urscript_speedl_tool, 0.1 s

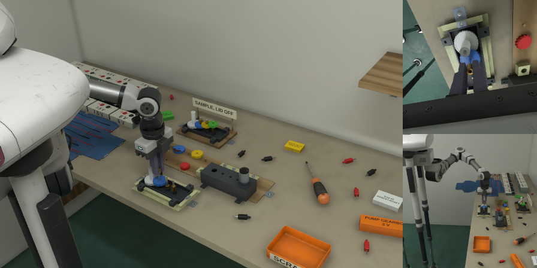R -177 813 1072, 0 100 -1, 60 1 80, 11. Camera 892, -3 55 84, 100 6 0

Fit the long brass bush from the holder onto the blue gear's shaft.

speedl(in_tool([0.003, 0.001, 0.022, 0.00, 0.00, 0.00]), a=5)
rq_move(236)
